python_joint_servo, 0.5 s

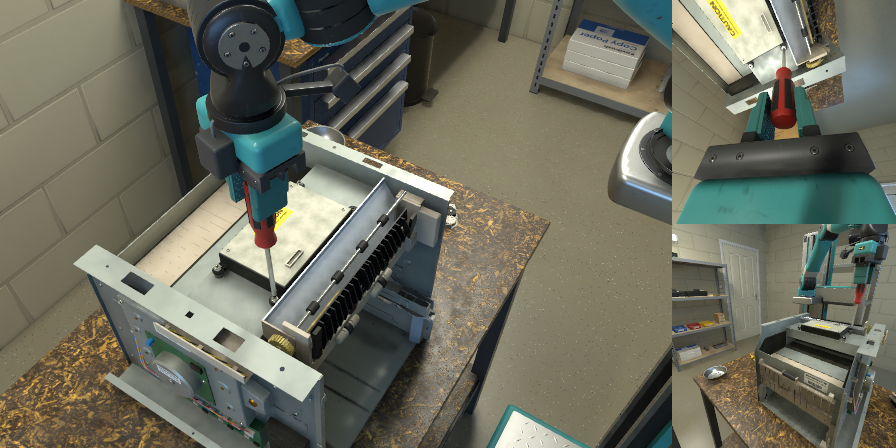R joints -50 41 66 0 73 154, 592 332 498, 0 0 -100, -97 25 0, 27. Torso joints 904. Camera 278 664 941, 38 -57 -73, -83 -55 0
arm.servo_j([-0.873, 0.716, 1.155, 0.001, 1.272, 2.694])
arm.gripper.move(0.027)
torso.move(0.904)

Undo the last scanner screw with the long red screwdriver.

arm.servo_j([-0.872, 0.721, 1.166, 0.000, 1.257, 2.745])
arm.gripper.move(0.017)
